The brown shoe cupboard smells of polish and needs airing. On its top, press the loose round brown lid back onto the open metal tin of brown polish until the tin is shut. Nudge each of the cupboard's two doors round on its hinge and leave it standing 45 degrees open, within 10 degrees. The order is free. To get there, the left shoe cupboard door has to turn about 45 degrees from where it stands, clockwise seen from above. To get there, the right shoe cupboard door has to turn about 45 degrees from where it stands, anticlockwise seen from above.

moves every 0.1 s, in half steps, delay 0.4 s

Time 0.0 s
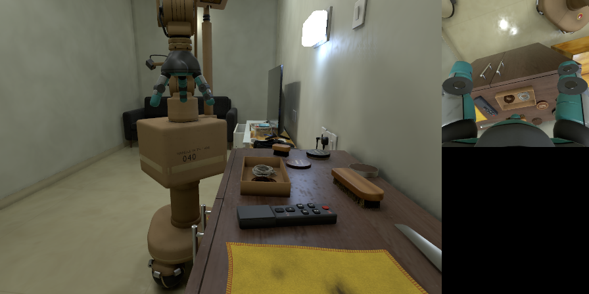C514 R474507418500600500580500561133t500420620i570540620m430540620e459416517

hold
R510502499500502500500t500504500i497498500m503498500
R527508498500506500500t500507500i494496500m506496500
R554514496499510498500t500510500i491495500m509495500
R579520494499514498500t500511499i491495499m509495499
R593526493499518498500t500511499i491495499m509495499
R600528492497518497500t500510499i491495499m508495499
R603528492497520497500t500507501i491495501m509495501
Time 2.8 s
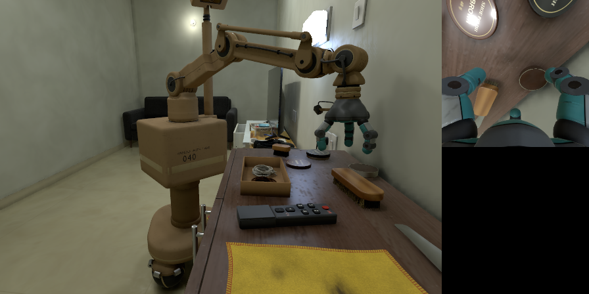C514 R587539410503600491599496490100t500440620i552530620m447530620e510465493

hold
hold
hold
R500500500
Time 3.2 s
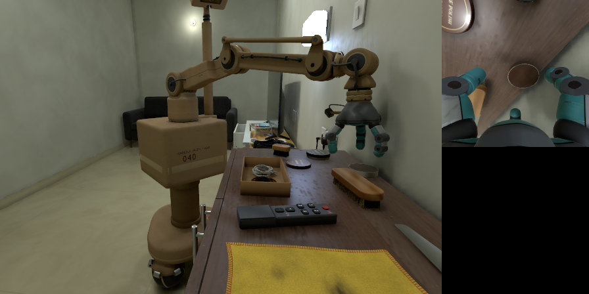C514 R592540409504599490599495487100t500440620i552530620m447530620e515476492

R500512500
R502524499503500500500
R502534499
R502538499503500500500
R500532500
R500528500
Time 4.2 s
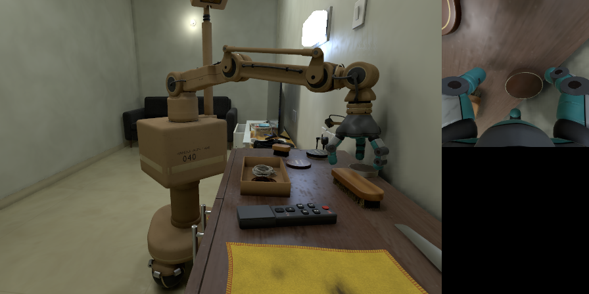C514 R593549409504600492599495487100t500440620i552530620m447530620e515484491

hold
Rt500501500i498499500m501499500
Rt500505500i495497500m505497500
Rt500508500i492496500m507496500
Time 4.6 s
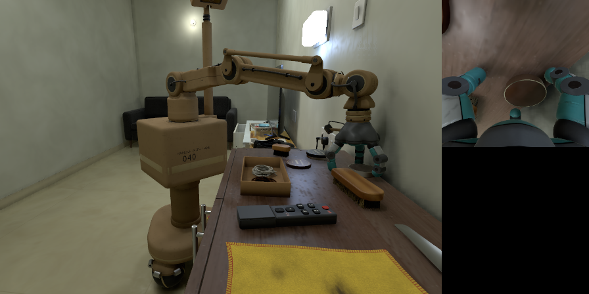C514 R593553409504600492599495487100t500440620i552530620m447530620e516486491

Rt500511500i490495500m510494500
Rt500512500i490494500m510494500
Rt500502500i497498500m503498500
Rt500502499i496497499m504498499
Rm504498499
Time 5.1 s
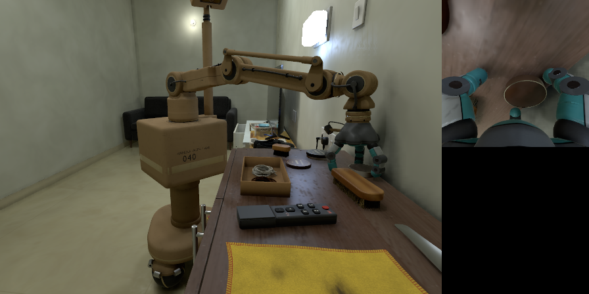C514 R593553409504600492599495487093t500443620i549528620m451529620e516486491

hold
hold
hold
hold
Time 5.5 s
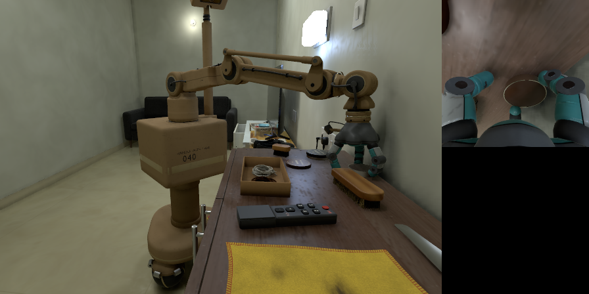C514 R593553409504600492599495487080t500451620i544525620m456526620e516486491

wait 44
R491498510
R481498518
R476498525
R476498525
R476498525
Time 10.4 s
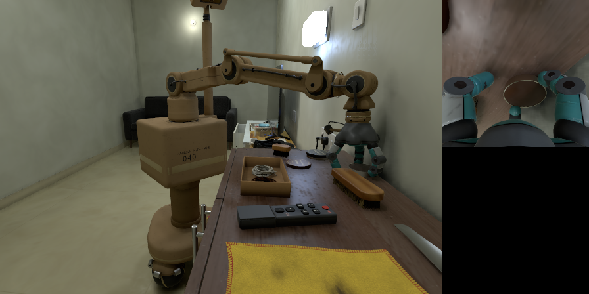C514 R593553409504600492599495487078t500452619i543525619m456525619e516486491

R478498521i497498500
R487498513t500498500i499500500m501499500
Rt500493501i504502501m497502501
R500498500t500490500i507504500m494504500
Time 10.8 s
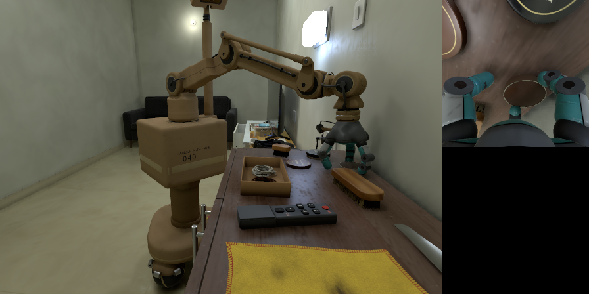C514 R588553414504600491599495487078t500452619i543525619m456525619e514472493

Rt500491500i508504500m493504500
R500498500t500495500
Ri503502500
Rm499501500
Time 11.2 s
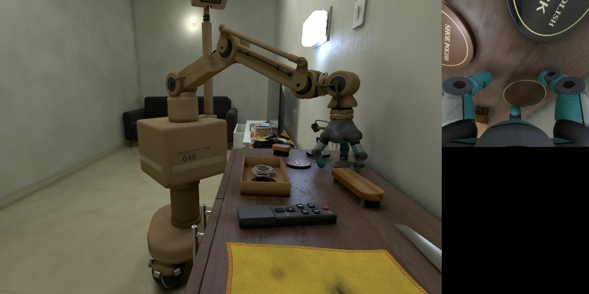C514 R586553416504600492599495487082t500449619i544526620m455526620e512466494

hold
R500490500
R500472500
R493452504t500503500i497498500m503498500
R482436507501500502500t500506500i493496500m508496500
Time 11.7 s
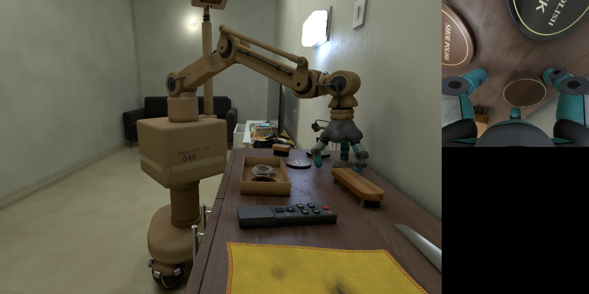C514 R586553416504600492599495487096t500442619i550529620m449529620e512466494

R457440515504500502500t500501500i499500500m501499500
R428468526507500502500t500503500i497498500m504498500
R409490531508498504500t500499500i501500500m499501500
R409498531508498504500
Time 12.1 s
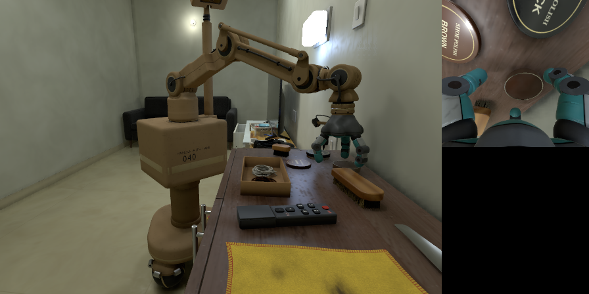C514 R585547416504600492599495487095t500442619i550529620m450529620e511463495

R424498527507500505500
R444496523505500503500
R467498514
R487502503
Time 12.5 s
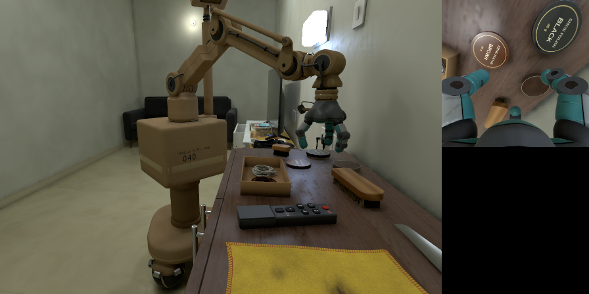C514 R572540421502600496599497488088t500445619i547527620m453527620e504449498

R497502497501500502500
hold
R500500500
hold
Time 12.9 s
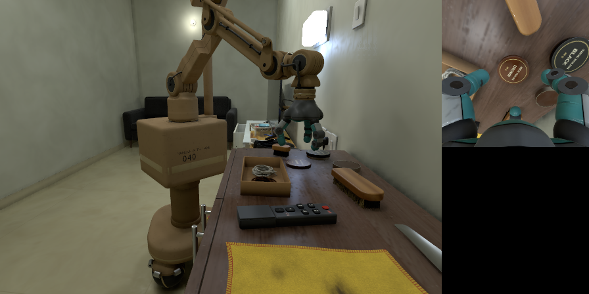C514 R559539426501600499599499488089t500445619i547527620m453527620e498441501

hold
R498514501
R497530500500502500500
R497542500
R496546501500502500500
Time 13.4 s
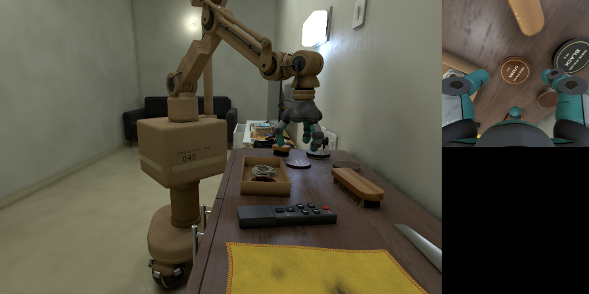C514 R559540425500600500599500488089t500445619i547527620m453527620e498441500

R497540500
R498530501
R498526501
R500522500
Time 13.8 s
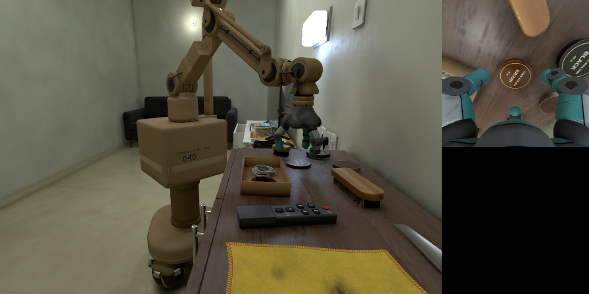C514 R559545425500600500599500487089t500445619i547527620m453527620e499444499

R500512500
hold
Rt500504500i497498500m503498500
R500504500t500507500i494496500m506496500
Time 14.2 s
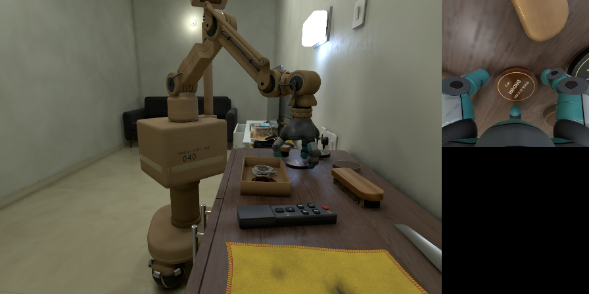C514 R558553426500600500599500487089t500445619i547527620m453527620e501447497

Rt500510500i491495500m509495500
Rt500501500i498499500m502499500
Rt500503499i494496499m506497499
Rt500504499i493496499m507496499
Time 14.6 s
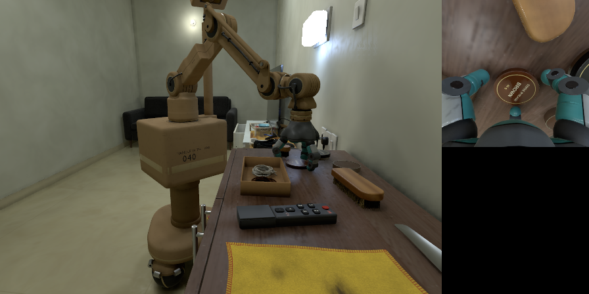C514 R558554426501600500599499487088t500446619i547527619m453527620e501448496

hold
Ri494497500
Rt500504500i495497500m504497500
hold
hold
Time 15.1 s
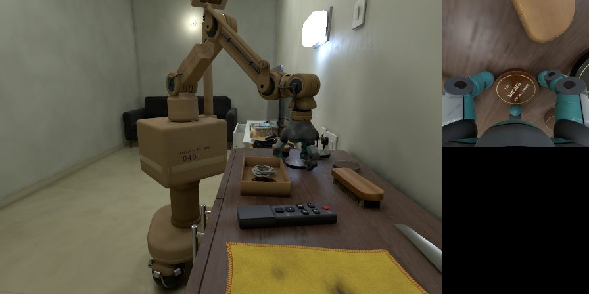C514 R558554426500600500599500487075t500452619i542524619m458524619e501448496

R500502500
R500500500
R500498500
R500496500
R500490500
R500484500
R500476500
R500466500
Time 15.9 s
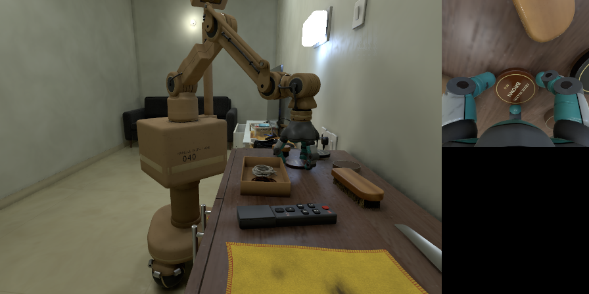C514 R558554425500600500599500487071t500454619i540523619m460523620e501448497

R504450499
R516440497496500498500
R542450491491500495500
R567468483485500494500
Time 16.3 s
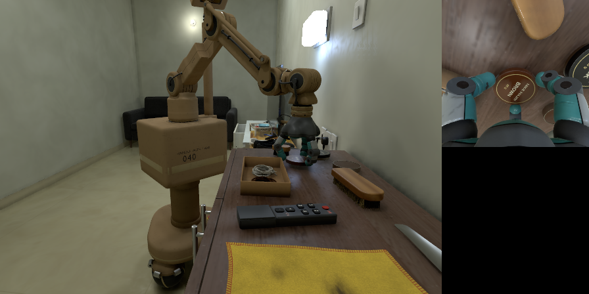C514 R558550425500600500599500487071t500455619i540523620m460523620e500446497

R583484478481500493500
R586492478480500491500
R581496479480500491500
R573498481481500493500
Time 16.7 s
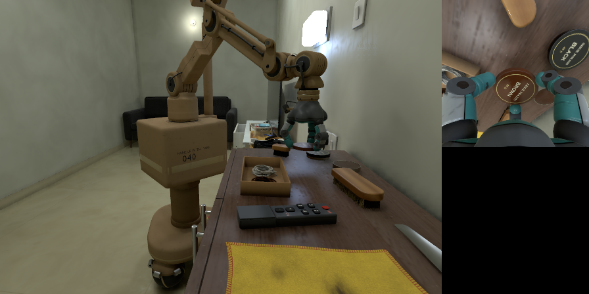C514 R565539424502600495599497487071t500455619i540523620m460523620e499442500

R555496488486500493500
R533494493492500496500
R517498496495500497500
R507502496
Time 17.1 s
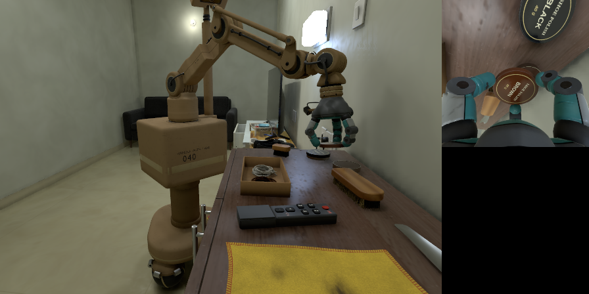C514 R583538419507598482599490488071t500455619i540523620m460523620e506448501

R500502497
hold
hold
hold
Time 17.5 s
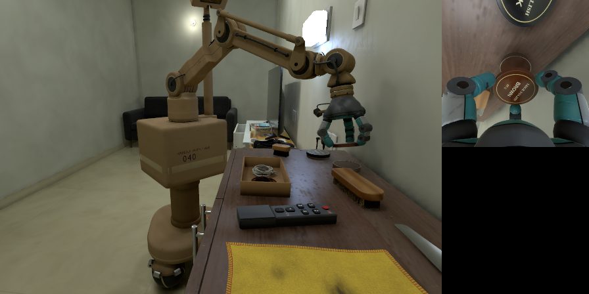C514 R589537418510597476598487488071t500455619i540523620m460523620e510452501

R498508501
R497518503500500497500
R497530503
R497538503
R500536503
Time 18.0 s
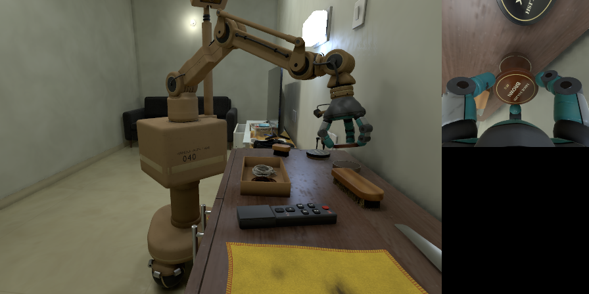C514 R589538417510597476598487488071t500455619i540523620m460523620e510452501

R500526500
R500518500
R500512497
R502506496
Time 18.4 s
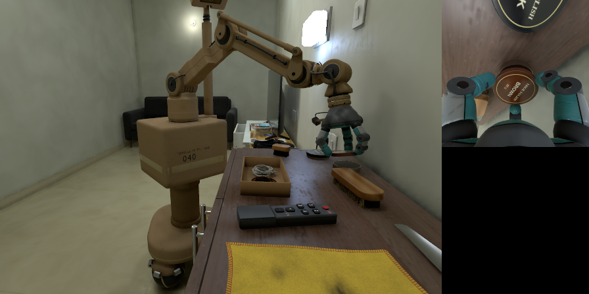C514 R589545418511596476598485488071t500455619i540523620m460523620e510454500

R502502496
R502500496503500500500i495498499m505498499
R502500493504500502500
R502502490511500504500
